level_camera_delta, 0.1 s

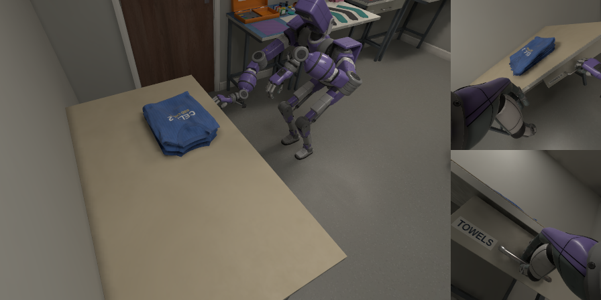R -61 1006 1290, -72 57 -39, -51 -82 -27, 7, tips 15 38 123, 21 59 124, 5 60 124, -12 60 122. L 263 764 1127, 0 100 -1, 88 0 48, 41, tips 15 -19 124, 21 -74 125, 4 -75 125, -13 -75 122. Base. Camera 1697, 1 73 69, 100 -2 0

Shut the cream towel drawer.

R495500498500500500493t503522490i499487495m500495498r500497499 L500500500500500500501t500500500m500500500r500500500
